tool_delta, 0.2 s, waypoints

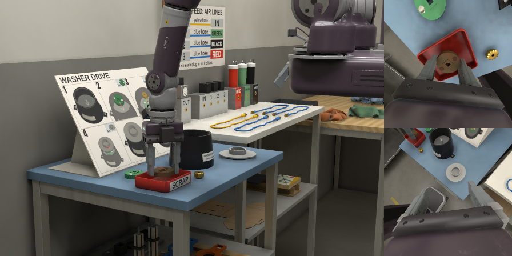R 292 160 1623, -62 76 -21, -32 1 95, 94. L -72 344 1296, 0 100 0, 94 0 33, 52. Camera 386, 0 18 98, 100 0 0

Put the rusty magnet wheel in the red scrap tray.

R500501501 L501500522501500499490
